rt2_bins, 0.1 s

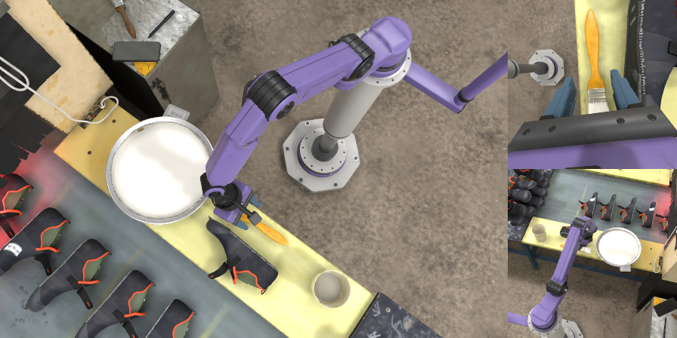R 512 -32 68, -5 38 -92, 99 14 0, 56. Camera 598 60 1108, -18 -14 -97, -60 80 -1

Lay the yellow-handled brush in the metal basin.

0 129 125 121 131 129 125 103
